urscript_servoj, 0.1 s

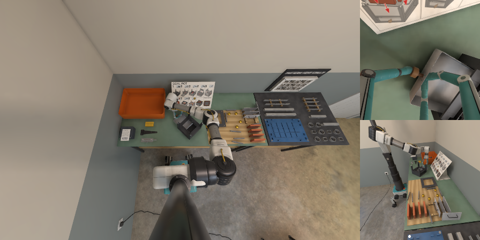R joints 63 11 -88 73 69 -90 -156, 563 -12 822, -14 -14 -98, -75 -63 20, 23, tips 0 -25 197, 5 14 195, -4 14 195. Torso joints 474. Base. Camera 38 -7 1975, 38 -2 -92, -7 -100 0
servoj([1.1055, 0.1851, -1.5426, 1.2773, 1.2027, -1.5746, -2.7154])
rq_move(222)
set_thumb([0.000, -0.025, 0.197])
set_index([0.005, 0.014, 0.195])
set_middle([-0.004, 0.014, 0.195])
set_torso([0.474])
set_base([0.000, 0.000, 0.0000])

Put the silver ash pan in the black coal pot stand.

servoj([1.0871, 0.2535, -1.5423, 1.3828, 1.2006, -1.5938, -2.6810])
rq_move(215)
set_thumb([0.000, 0.012, 0.183])
set_index([-0.021, -0.012, 0.177])
set_middle([0.022, -0.013, 0.178])
